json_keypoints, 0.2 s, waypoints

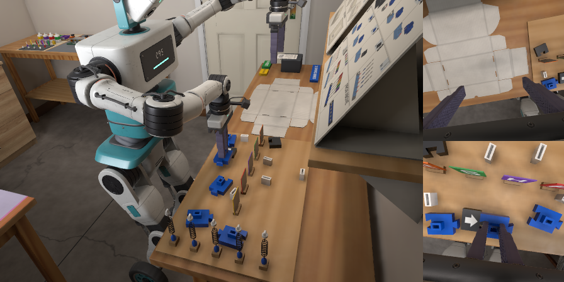R 364 -37 61, 0 0 -100, 4 -100 0, 23. L 466 362 284, 0 0 -100, 0 -100 0, 128. Base. Camera 692 -838 700, -35 75 -56, 93 37 -8
{"right": {"points": [363.8, -36.8, 180.8, 363.1, -15.0, 60.8, 364.8, -58.2, 60.8]}, "left": {"points": [466.2, 362.3, 403.9, 466.4, 288.2, 284.0, 466.1, 436.2, 283.8]}, "base": [0.0, 0.0, 0.000]}

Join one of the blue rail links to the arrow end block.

{"right": {"points": [363.8, -36.8, 175.0, 363.6, -26.4, 55.1, 364.2, -46.9, 55.0]}, "base": [0.0, 0.0, -0.001]}
